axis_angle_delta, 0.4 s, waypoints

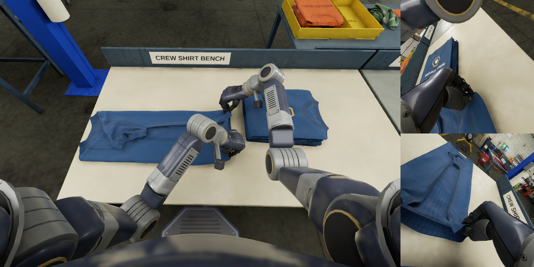R 573 -122 68, 1 5 -100, 21 98 5, 0, tips 15 41 125, 22 53 127, 2 52 125, -13 47 122, -27 49 109. L 364 -118 68, 2 2 -100, -20 98 1, 0, tips 14 -37 125, 21 -52 126, 2 -49 126, -12 -47 122, -27 -49 110. Base. Head 0 60. Camera 100 -1 685, 50 0 -87, 0 -100 0

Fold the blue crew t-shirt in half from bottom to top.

right position: 0.2 3.8 5.3; rotation: -0.84 -0.36 -0.41 3.0; thumb: 0.5 3.9 -2.2; index: -0.3 -2.5 -1.2; middle: 0.2 -1.0 -0.5; ring: 0.0 0.0 0.0; little: 0.0 0.1 0.0
left position: -0.1 3.9 5.2; rotation: -0.75 -0.51 0.42 2.9; gripper: 0.0; thumb: 0.6 -3.9 -2.1; index: -0.2 2.2 -1.1; middle: 0.3 1.1 -0.6; ring: 0.0 -0.1 0.0; little: 0.0 0.0 0.0
base: 0.0 0.0 0.0
